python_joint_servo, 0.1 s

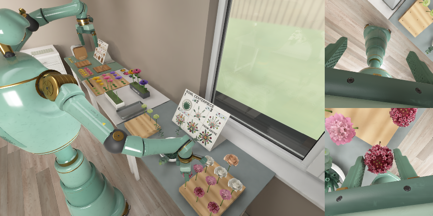R joints -25 59 25 55 86 -78 51, 154 -752 1032, 1 -12 -99, -95 -30 3, 53. L joints 122 11 -104 64 163 -121 93, 486 68 1493, 0 0 -100, 0 -100 0, 110. Torso joints 605. Base. Camera -317 -873 1816, 70 37 -61, 44 -90 -3
right.servo_j([-0.441, 1.030, 0.440, 0.954, 1.505, -1.363, 0.883])
right.gripper.move(0.053)
left.servo_j([2.138, 0.195, -1.807, 1.120, 2.845, -2.119, 1.626])
left.gripper.move(0.110)
torso.move(0.605)
base.move(0.000, 0.000, 0.000)

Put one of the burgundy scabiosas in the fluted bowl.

right.servo_j([-0.698, 0.994, 0.689, 1.253, 1.534, -1.411, 1.068])
right.gripper.move(0.043)
left.servo_j([2.138, 0.197, -1.807, 1.123, 2.844, -2.118, 1.626])
